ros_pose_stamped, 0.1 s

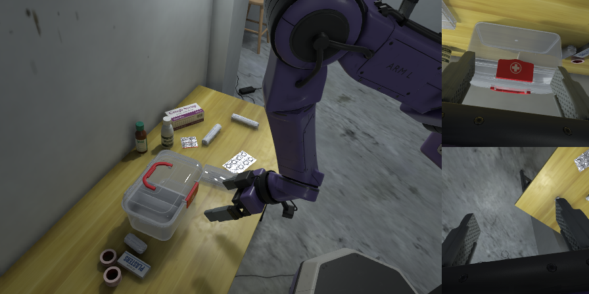R 417 76 440, 0 0 -100, 0 100 0, 94. L 256 517 119, 48 52 -70, -72 70 2, 94. Camera -135 727 696, 66 -32 -68, -35 -93 11
right_pose: {position: {x: 0.4174, y: 0.0758, z: 0.4401}, orientation: {x: 0.000, y: 1.000, z: 0.000, w: 0.000}}
right_gripper: {position: 0.0940}
left_pose: {position: {x: 0.2559, y: 0.5172, z: 0.1187}, orientation: {x: -0.356, y: 0.852, z: 0.160, w: 0.350}}
left_gripper: {position: 0.0940}

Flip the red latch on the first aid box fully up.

right_pose: {position: {x: 0.4172, y: 0.0752, z: 0.4404}, orientation: {x: 0.000, y: 1.000, z: 0.000, w: 0.000}}
left_pose: {position: {x: 0.2502, y: 0.5193, z: 0.1081}, orientation: {x: -0.370, y: 0.836, z: 0.165, w: 0.369}}
